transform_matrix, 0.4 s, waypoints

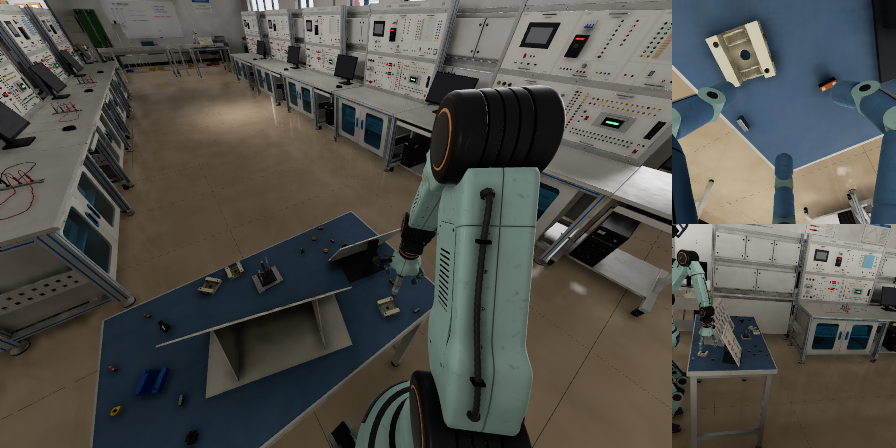R 276 -249 95, 0 0 -100, 47 -88 0, 83, tips 0 -50 147, 43 25 147, -43 25 147. Base. Camera 41 163 748, 61 -41 -68, -56 -83 0
matrix: 0.884 0.468 -0.001 0.276 0.468 -0.884 0.003 -0.249 0.000 -0.003 -1.000 0.095; gripper: 0.083; thumb: 0.000 -0.050 0.147; index: 0.043 0.025 0.147; middle: -0.043 0.025 0.147
base: 0.000 0.000 0.000

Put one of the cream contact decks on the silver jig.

matrix: 0.885 0.466 -0.001 0.276 0.466 -0.885 -0.002 -0.249 -0.001 0.002 -1.000 0.089; gripper: 0.084
